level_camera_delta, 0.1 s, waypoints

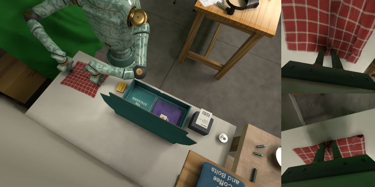R -512 1071 637, 0 100 0, 47 0 88, 23. L -276 1071 547, 0 100 0, 47 0 88, 23. Base. Camera 1864, 2 92 39, 100 -2 0

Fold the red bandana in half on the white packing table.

R500504500501501499496 L500503499500500500496 B500500500
